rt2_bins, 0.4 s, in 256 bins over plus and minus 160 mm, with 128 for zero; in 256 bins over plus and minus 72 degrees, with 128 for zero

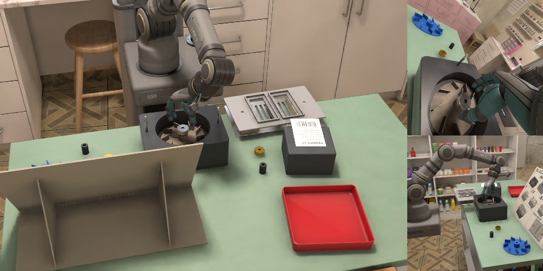R 471 -1 886, 0 -1 -100, -80 -60 0, 54, tips 13 6 104, 20 73 105, 5 73 106. Base. Camera 1562 -183 1748, -75 16 -64, 22 98 0

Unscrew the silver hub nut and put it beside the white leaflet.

0 128 128 115 128 128 128 126 128 132 128 128 126 128 128 126 128 128 128 128
